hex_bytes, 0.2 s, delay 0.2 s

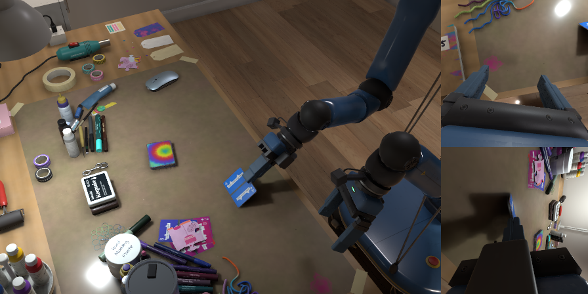R 60 900 790, -71 62 -34, -56 -79 -26, 0. L 228 844 594, -47 86 -18, -10 15 98, 94. Camera 944, -1 71 71, 100 1 0

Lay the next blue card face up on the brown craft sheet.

8017FA806800800800D46800800800800800800000
